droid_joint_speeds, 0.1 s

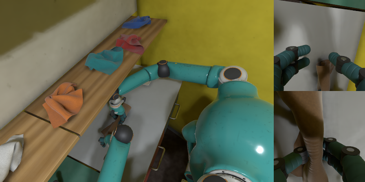R joints 92 31 -68 73 81 -89 -118, 546 -33 865, 0 1 -100, -100 4 0, 0, tips 0 -15 145, 12 0 147, -12 2 146. L joints 75 59 -56 125 -127 91 78, 496 154 920, 48 0 -87, 87 0 48, 30, tips 0 24 145, 12 -22 146, -12 -23 146. Torso joints 452. Base. Camera 173 393 1659, 34 -61 -71, -91 -42 -7

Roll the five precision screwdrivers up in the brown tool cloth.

[-0.06, -0.02, -0.03, 0.00, -0.04, 0.05, 0.01, 1.00, 0.000, 0.000, 0.000, 0.000, 0.000, 0.000, 0.000, 0.000, 0.000, 0.00, 0.00, 0.00, 0.00, 0.00, 0.00, 0.00, 0.76, 0.000, 0.000, 0.000, 0.000, 0.000, 0.000, 0.000, 0.000, 0.000, 0.000, 0.000, 0.000, 0.00]
